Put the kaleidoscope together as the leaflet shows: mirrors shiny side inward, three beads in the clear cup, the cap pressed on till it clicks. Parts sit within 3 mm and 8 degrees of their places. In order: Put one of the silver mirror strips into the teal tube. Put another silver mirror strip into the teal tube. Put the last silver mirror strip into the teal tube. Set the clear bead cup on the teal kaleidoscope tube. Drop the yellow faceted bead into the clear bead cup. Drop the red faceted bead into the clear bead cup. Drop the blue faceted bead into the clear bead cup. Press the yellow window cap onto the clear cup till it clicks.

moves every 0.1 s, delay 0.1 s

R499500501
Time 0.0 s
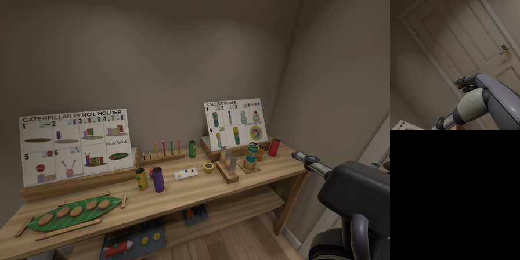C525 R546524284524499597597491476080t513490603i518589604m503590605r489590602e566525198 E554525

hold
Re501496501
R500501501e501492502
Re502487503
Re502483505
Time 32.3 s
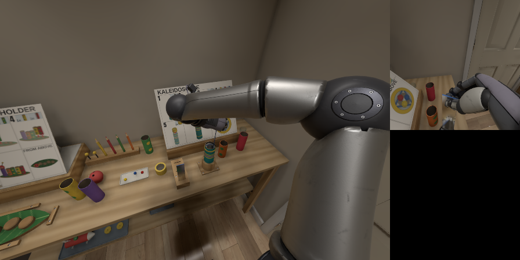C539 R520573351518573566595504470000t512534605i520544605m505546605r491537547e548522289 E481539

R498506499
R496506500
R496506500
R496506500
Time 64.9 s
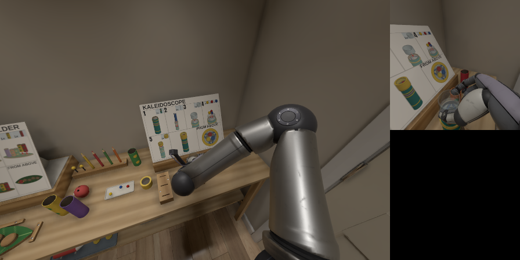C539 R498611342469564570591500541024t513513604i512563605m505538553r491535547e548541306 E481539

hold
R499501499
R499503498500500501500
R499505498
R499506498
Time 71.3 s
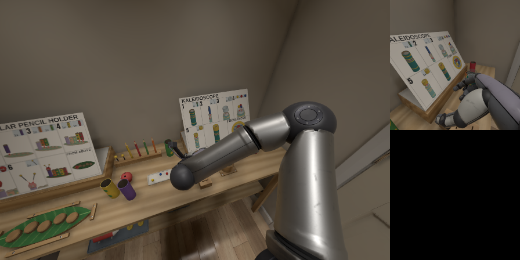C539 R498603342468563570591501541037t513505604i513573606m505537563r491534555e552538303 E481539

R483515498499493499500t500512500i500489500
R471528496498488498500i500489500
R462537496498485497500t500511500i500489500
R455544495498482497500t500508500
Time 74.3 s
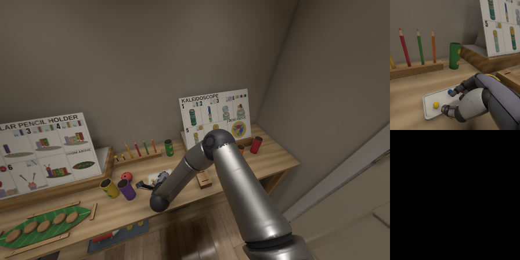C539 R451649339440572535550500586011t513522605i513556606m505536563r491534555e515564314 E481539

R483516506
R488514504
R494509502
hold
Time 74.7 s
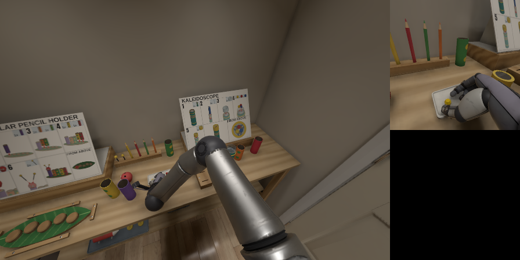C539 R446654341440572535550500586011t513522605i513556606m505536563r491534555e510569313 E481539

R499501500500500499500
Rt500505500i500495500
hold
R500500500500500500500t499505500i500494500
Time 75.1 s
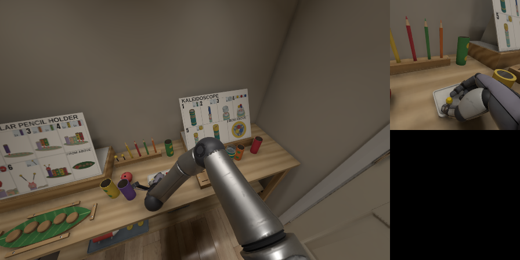C539 R445655341440572535550500586008t513524605i513554606m505536563r491534555e509570313 E481539

Rt499505500i500494500
Rt499505500i501494500
R500500499t499502499i500497499
Rt500506498i501493498m500500499
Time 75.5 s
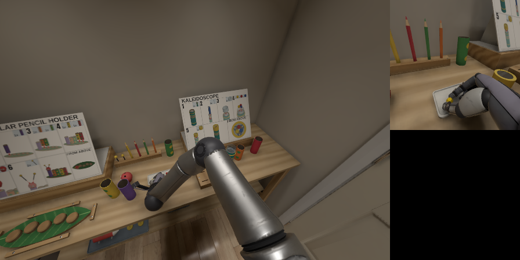C539 R445655341440572535550500586003t513528605i513550606m505536563r491534555e509570313 E481539

Rt500510496i502489495m500500497r500500498
Rt500509497i501491497
Rt500505498i501495498m500500497r500500498
Rm500500497r500500498
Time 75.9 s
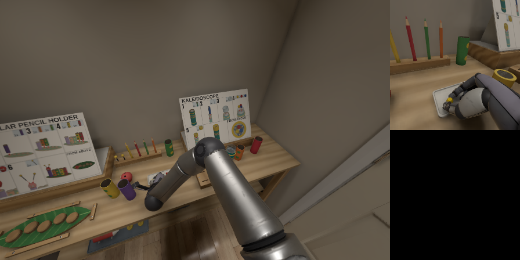C539 R445655341440572535550500586002t513528604i513549605m505537560r491534553e509570313 E481539

Rr500500498
Rm500500497r500500498
hold
hold
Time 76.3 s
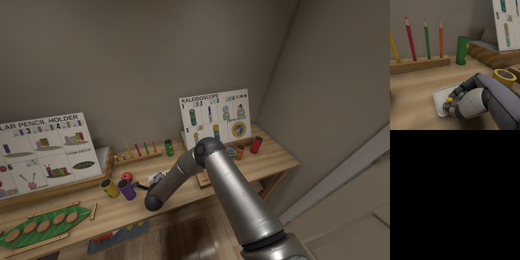C539 R445655341440572535550500586003t514528604i513549605m505537557r491534551e509570313 E481539

R500490500r500501499
R503479500500501500500
R514470502500503500500
R527467503500506500500
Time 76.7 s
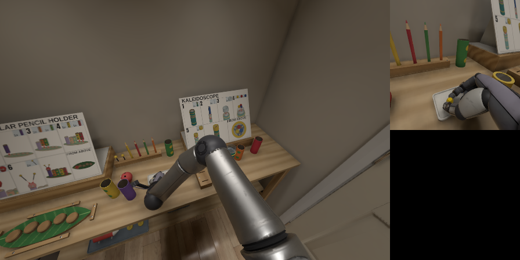C539 R446651341441572535551500586003t513528604i513549605m505537556r491535550e510568313 E481539

R542468506500510500500e536473505
R553469508500513500500
R559471509500514500500t501507498i501493498
R561472509500515500500t501508498i501492497m500500499r500501499
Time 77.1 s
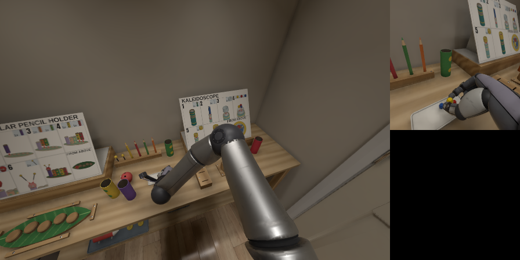C539 R460641344445572541560500580003t513528604i513549605m505537556r491535550e520559314 E481539

R561472509500515500500t501509498i501491497m500501498r500501498
R561472509500515500500t501511497i502490496
R562471509500515499500t501512496i502489496m500501498r500501498
R561471509500515499500
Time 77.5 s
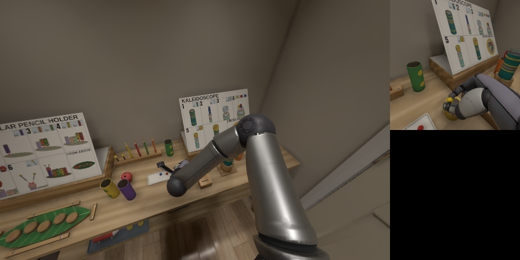C539 R481631347452572550572500569002t513528604i514549605m505538554r491536548e535551313 E481539

R561471509500515499500
R561472509500515500500m500500499
R561472509500515500500
R560472509500515500500
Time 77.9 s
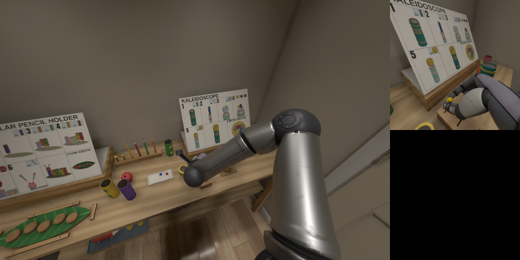C539 R502622350462573557583500556002t513528604i514549605m505538553r491537547e552544307 E481539

R560472509500515500500e552498470
R560472509500515499500
R560474509500514499500
R558477509500514499500
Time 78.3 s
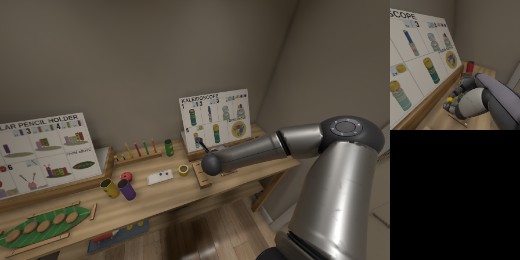C539 R522613354472573563591500541002t513528604i514549605m505538553r491537547e570542297 E481539

R552486508500512500500
R543495507500511500500
R530505505
R517511503t501507498i501492498
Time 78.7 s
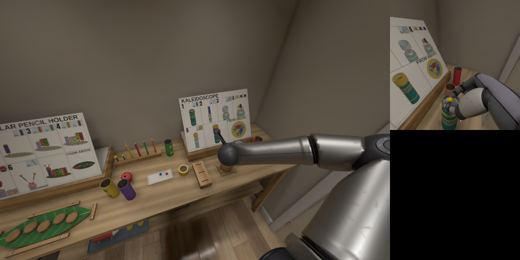C539 R540608356480573566596501528002t513528604i514549605m505538553r491537547e582545287 E481539

R507510501501502499500t501504499i500495499m500499501r500499501
Rm500499502
Rr500499502
Rm500500502
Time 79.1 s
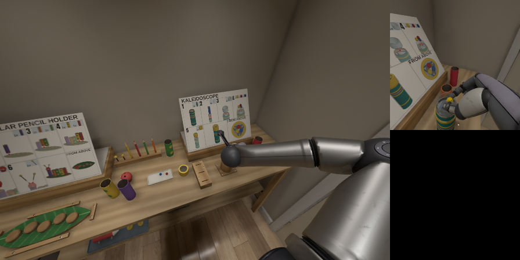C539 R543612357482572567597500526003t514528604i513550606m505537554r491536548e584547286 E481539

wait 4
R498500500
hold
hold
hold
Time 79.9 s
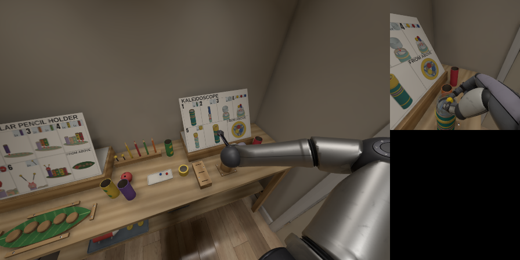C539 R543612357482572567597500526003t514528604i513550606m506537555r491535549e583547287 E481539

R499499499
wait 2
Rt500502499i500497499
Rt500501500i500499500
Rt500499500i500502500
Rt500497500i500503500
Rt500496500i499504500
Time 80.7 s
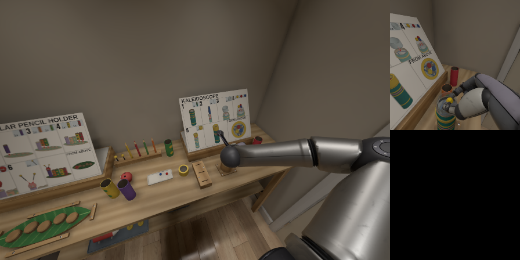C539 R543612357482572567597500526004t514527604i513551606m506537555r491535549e583547287 E481539

Rt500495500i499506500m500500502r500499502
Rt500498500m500499504r500499504
Rt499499500i500502499m500499504r500499504
Rm500500504r500499504
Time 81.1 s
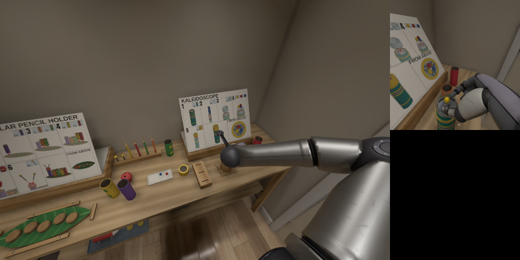C539 R543612357482572567597500526011t514523604i512555606m506537557r491535550e583547287 E481539

Rm500500502
R497495499m500500502
R493487499500499500500
R481484496500498500500
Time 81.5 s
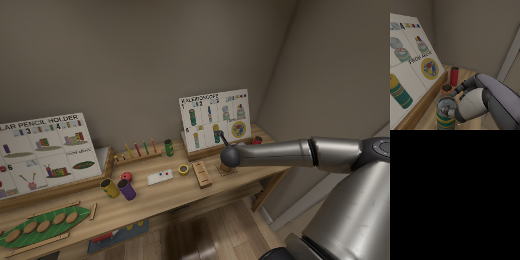C539 R543611357482572567597500526011t513522604i513556605m506536561r491533555e583547287 E481539

R465487493500496500500
R450496490500494500500
R441506489500492500500
R438516488499491500500
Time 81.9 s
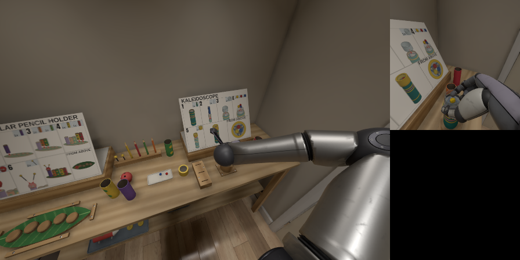C539 R533607355480572566596500529011t513522604i513556605m506536562r491533555e577542290 E481539

R440525488499491500500
R443532488499491500500
R445536489500491501500
R446537489500491501500
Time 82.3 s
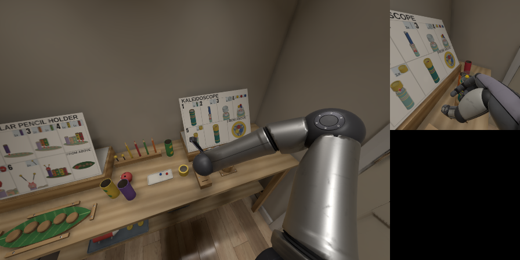C539 R514614352474573564592499538011t513522604i513556605m506536562r491533555e561540301 E481539

R446537489500491501500
R446537488500491500500
R445537488500491500500e447528518
R446536488500492500500e450531514
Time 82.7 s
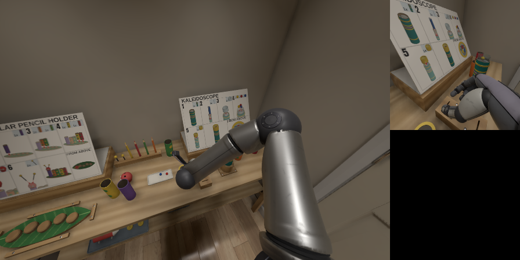C539 R496627349468573561588500547011t513522604i513556605m506536562r491533555e542546310 E481539

R447536489500492500500
R452533489500492501500
R458529490500493501500
R466523492500494501500
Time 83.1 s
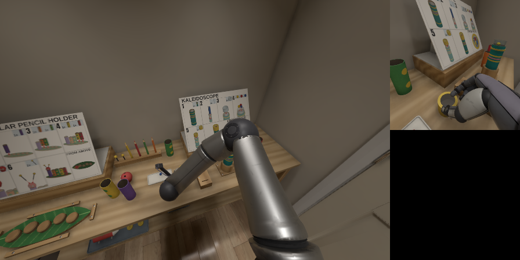C539 R478639345462573558584500555011t513522604i513556605m506536562r491533555e526556314 E481539

R474517494500496500500
R483511496500497500500
hold
hold
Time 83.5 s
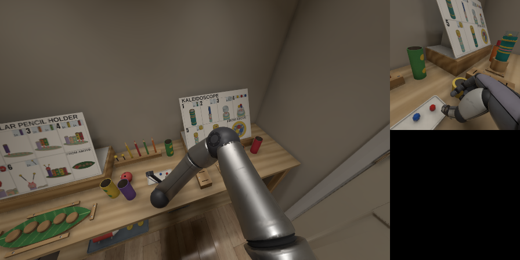C539 R468646343459573555580500559011t513522604i513556605m506536562r491533555e517563314 E481539

hold
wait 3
R501499500
hold
hold
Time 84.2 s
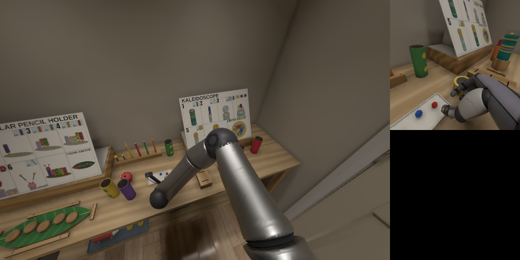C539 R468646343459573555580500560011t513522604i513556605m506536562r491533555e517563314 E481539

R500499499
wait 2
R494504505
R489510511
R485515515
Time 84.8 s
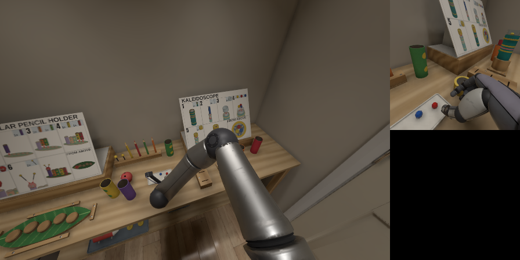C539 R467647344459572555580500560011t513522604i513556605m506536562r491533555e516563314 E481539

R485517515
R488516512
R492515508
R496509504
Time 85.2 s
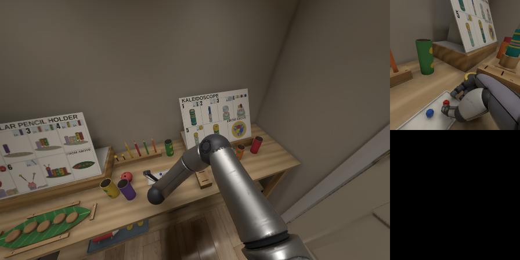C539 R463653349459573555580500560011t513522604i513556605m506536562r491533555e513568314 E481539

R498504501
hold
Rt500504500i500497500
Rt500505500i500496500
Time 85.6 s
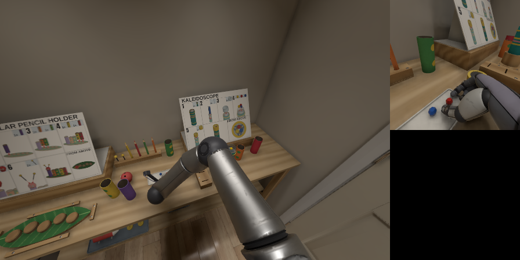C539 R462654350459573555580500560011t513522604i513556605m506536562r491533555e512571314 E481539

hold
Rt500504500i501496500
Rt499504500i500496500
Rt499504500i500496500
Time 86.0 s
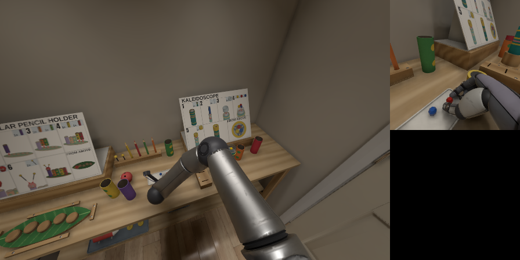C539 R462654350459573555580500560004t513527605i513552605m506536562r491533555e512571314 E481539

Rt500502499i500499499
Rt500506498i501495498m500500499r500500499
Rt501510497i502491497m500500497r500500497
Rt500506498i501494498
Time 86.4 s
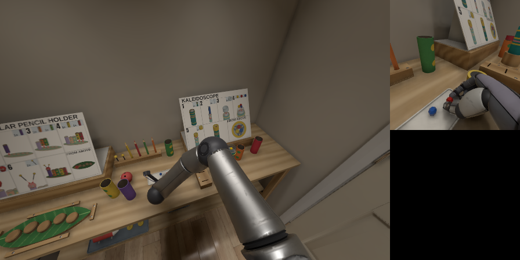C539 R462654350459573555580500560002t513529604i513551605m506536561r491533554e512571314 E481539

Rt500503499i500496499m500500497
Rm500500497r500501498
hold
hold
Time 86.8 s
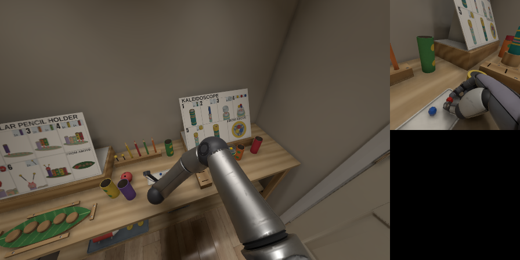C539 R462654350459573555580500560002t513529604i513551605m506537557r491534551e512571314 E481539

R500490500
R502480500
R511469501500502500500
R523465502500504500500
R537462504500506500500
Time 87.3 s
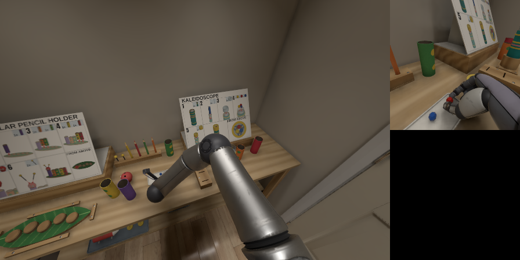C539 R463650350459573555580500560002t513529604i513551605m506537557r491535551e514567314 E481539

R547462506500508499500
R553462507500509499500t501504499r500501499
R555463507500509500500t501505499i501495499
R556463507500509500500t501507498i501494498m500501499r500501499
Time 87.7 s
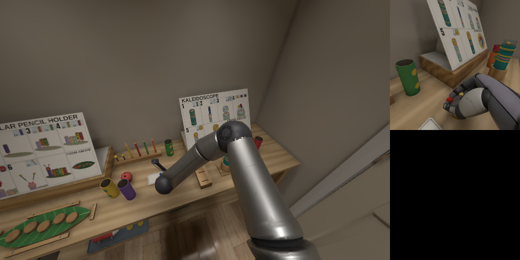C539 R477637352463573558585500553002t513529604i513551605m506537557r491535550e526556314 E481539

R556463507500510500500t501508498i501493498m500500498r500500498
R555463507500510500500t501509497i501492497m500500498r500500498e553478485
R555463507500510499500t501510497i501491497m500500498e554481481
R555463506500509499500r500501499
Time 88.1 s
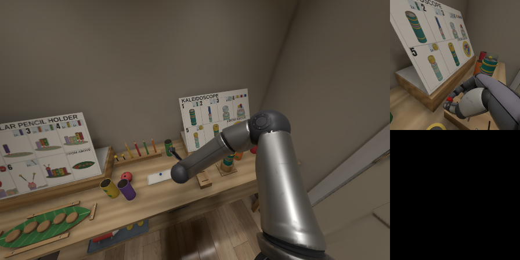C539 R496625355470573562590500544002t513529604i513550605m506537555r491535548e543546310 E481539

R555463506500509500500t501509497m500501498
R556466507500509500500t501510497
R558471508500510500500
R560480508500510499500t501508497
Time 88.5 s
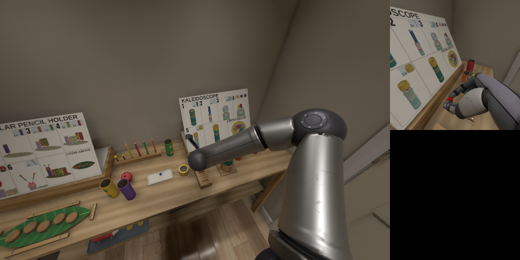C539 R515613357476573564594501534002t513529604i513550605m506538553r491536547e561541301 E481539

R559488508501509499500t500507498i501493498r500500499
R553495507501508499500t501508497i502492497
R544501505500507500500t501510497i502491497
R529507503t501508497i501492497
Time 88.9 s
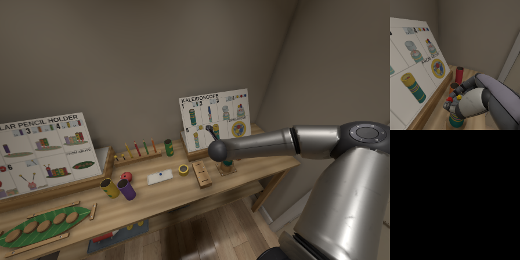C539 R535608360483573567597500525002t513529604i513550605m506538553r491536547e576543292 E481539

R516511502t501504499i500496499r500500501
R506509501t501503499i500497499m500500502r500499502
R501505500501501499500t500503499m500499502
Rm500499503r500499502
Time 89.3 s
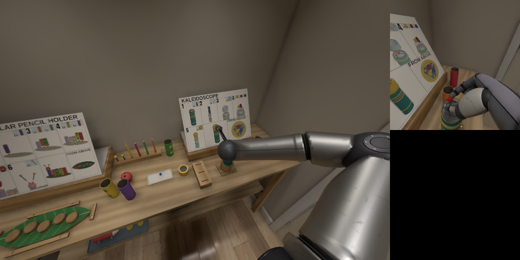C539 R543611361485573567598501521003t513529604i513551605m506538553r491536547e581546289 E481539

R499500499t500504499
R499500499500500500500
hold
R499499497
R498499493
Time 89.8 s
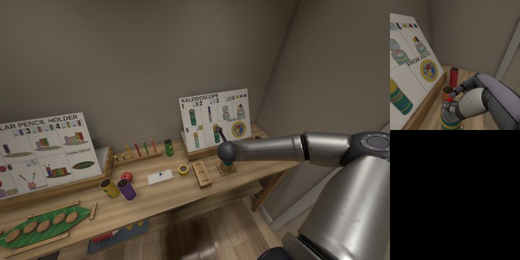C539 R543611361486573567598500520002t513529604i513551605m506537556r491535549e580546290 E481539

R498499489
R498500487e507505496
R498500489e508504496
hold
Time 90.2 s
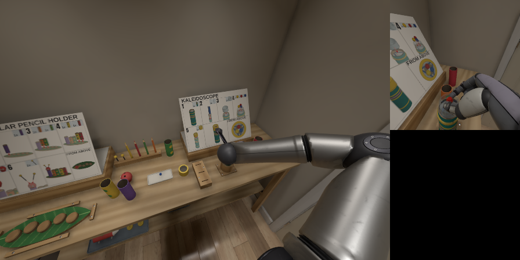C539 R543611358486573567598500520002t513529604i513551605m506537556r491535549e582547289 E481539

hold
R499499499500500500500
R499499499
hold
hold
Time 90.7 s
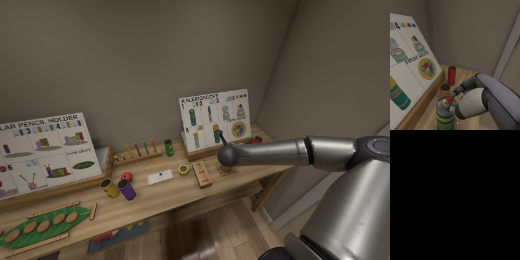C539 R542611356486573567598500521002t513529604i513551605m506537556r491535549e583548288 E481539

hold
R498500499
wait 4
Rt500502500i500498500
Rt499500500i500499500
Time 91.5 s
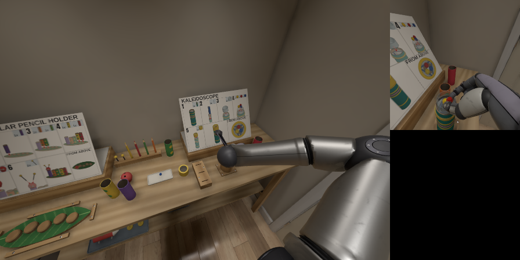C539 R542612356486573567598500520002t513529604i513551605m506537556r491535549e582548289 E481539

Rt500498500i500501500
Rt500497500i500503500
Rt500497500i500503500
Rt500497500m500500501r500500501
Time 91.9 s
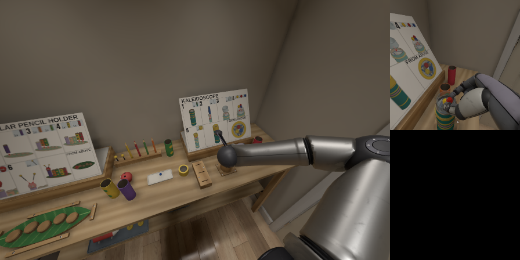C539 R542612356486573567598500521005t513527604i513552605m506537556r491535549e582548289 E481539

Rt500497500m500500502r500499503
Ri500501500r500499504
R497495499500499500500m499500502r500499504
R492487498500498500500t500499500r500500503
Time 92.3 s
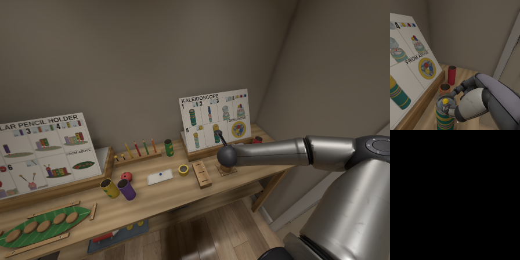C539 R542612356486573567598500521009t513524604i513555605m506537557r491534551e582548289 E481539

R479484496500496500500m500500502r500500502
R462488493500492500500i499501500m500500502
R447497491500489500500m500500502
R438506489500486500500m500500502
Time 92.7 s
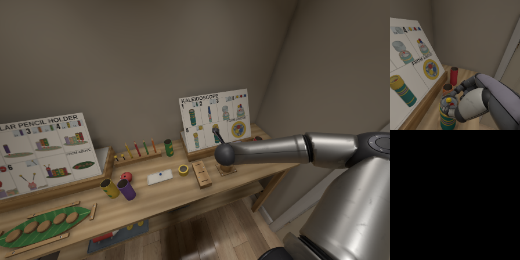C539 R536608355483573567597500524011t513523604i513556605m505537559r491534555e580545289 E481539

R436516489500485500500m500500502
R437525489500485501500m500500502
R439532489500485501500
R441535490500485501500
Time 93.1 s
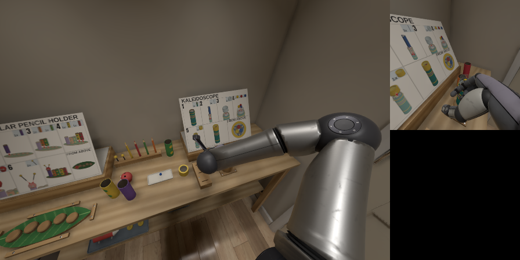C539 R516612352473572563592500540011t513523604i512557605m505536562r491534555e566541299 E481539

R442536490500485500500
R442537489500485500500
R442537489500485500500
R442537489500485501500
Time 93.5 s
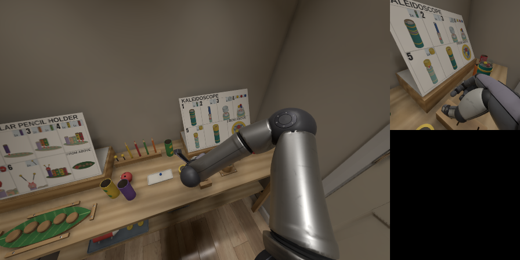C539 R496624349463572558584500554011t513523604i512557605m505536562r491534555e548545308 E481539

R443536490500486501500
R444536490500486500500e455531511
R447533490500487500500
R453530491500488500500
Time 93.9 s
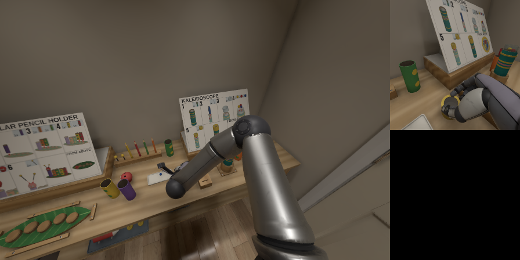C539 R477636346453572551574500567011t513523604i512557605m505536562r491534555e531554314 E481539

R462523493500490501500
R472517495501492501500
R482511496
hold
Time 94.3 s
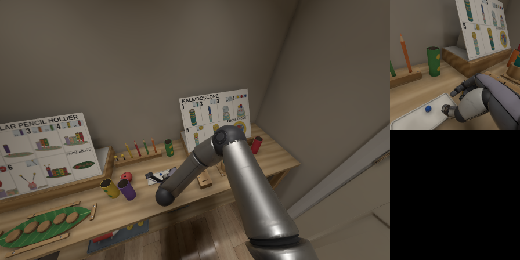C539 R463645344447572545565500576011t513523604i512557605m505536562r491534555e521562315 E481539

R497502498500499500500
hold
R500499499
hold
hold
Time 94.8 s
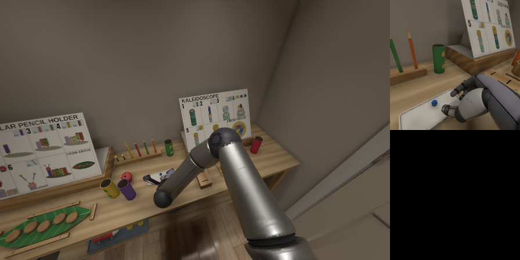C539 R461647343446572544564500577011t513523604i512557605m505536562r491534555e519563315 E481539

hold
R493504505
R487509511
R482515515500500499500
R482517515
